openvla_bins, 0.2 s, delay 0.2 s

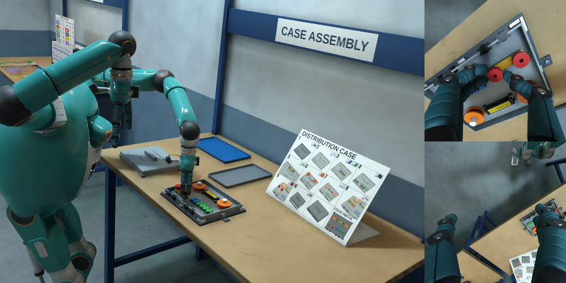R -249 -24 1156, -9 93 35, -2 -35 94, 126, tips 0 -75 146, 12 74 147, -12 74 147. L -100 179 1607, -9 93 35, -3 -35 93, 25, tips 0 22 146, 12 -20 146, -12 -20 146. Base. Camera 780, 9 -93 -34

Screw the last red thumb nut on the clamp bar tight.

128 128 128 128 128 128 255 128 128 128 128 128 128 128 128 128 128 128 128 128 128 128 9 128 131 128 128 132 127 128 132 128 128 128 128
